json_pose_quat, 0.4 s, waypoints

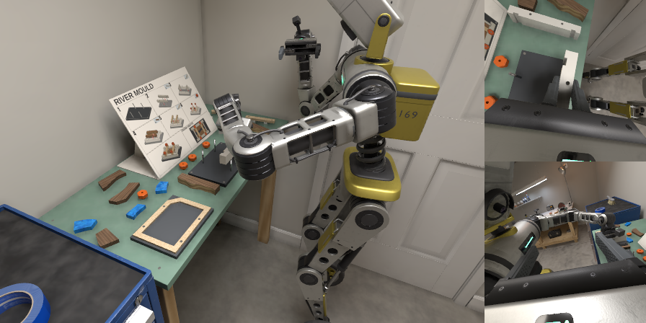R 259 -137 373, -1 100 -8, 99 0 -12, 110. L 417 12 103, -10 -57 -82, -99 16 0, 23. Base. Camera 192 903 614, 20 -81 -55, -97 -25 2
{"right": {"position": [0.259, -0.137, 0.373], "rotation": [0.510, -0.547, -0.490, -0.447], "gripper": 0.110}, "left": {"position": [0.417, 0.012, 0.103], "rotation": [0.231, 0.617, -0.727, 0.195], "gripper": 0.023}, "base": [0.000, 0.000, 0.000]}

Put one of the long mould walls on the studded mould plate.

{"left": {"position": [0.417, 0.012, 0.096], "gripper": 0.000}}
